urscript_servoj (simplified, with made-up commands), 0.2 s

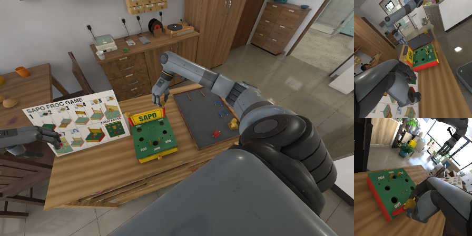R joints 39 51 -32 84 97 -86 -75, 568 -239 1068, 1 0 -100, -19 98 0, 20, tips 17 26 123, 25 65 125, 6 61 124, -14 43 56. L joints 31 75 -27 110 109 -71 -48, 515 256 1157, -2 0 -100, -17 98 0, 35, tips 17 -21 123, 26 -72 125, 6 -73 124, -15 -73 121. Torso joints 852. Base. Head -33 54. Camera 111 -40 1597, 49 -32 -81, -55 -84 0
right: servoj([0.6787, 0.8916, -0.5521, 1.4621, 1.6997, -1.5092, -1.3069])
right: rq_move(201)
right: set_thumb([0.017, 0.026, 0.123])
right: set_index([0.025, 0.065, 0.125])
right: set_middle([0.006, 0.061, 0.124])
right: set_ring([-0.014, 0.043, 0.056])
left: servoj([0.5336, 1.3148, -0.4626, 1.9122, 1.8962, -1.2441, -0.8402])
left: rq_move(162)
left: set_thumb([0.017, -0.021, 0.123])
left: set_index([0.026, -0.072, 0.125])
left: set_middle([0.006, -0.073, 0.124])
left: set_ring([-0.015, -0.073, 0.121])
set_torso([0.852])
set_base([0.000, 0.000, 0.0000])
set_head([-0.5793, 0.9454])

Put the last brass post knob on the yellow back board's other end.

right: servoj([0.6754, 0.8857, -0.5559, 1.4531, 1.6942, -1.5033, -1.3157])
right: rq_move(240)
right: set_thumb([0.019, 0.042, 0.119])
right: set_index([0.024, 0.056, 0.121])
right: set_middle([0.006, 0.055, 0.121])
right: set_ring([-0.013, 0.042, 0.057])
left: set_ring([-0.015, -0.072, 0.121])
set_base([0.000, 0.000, 0.0005])
set_head([-0.5780, 0.9449])
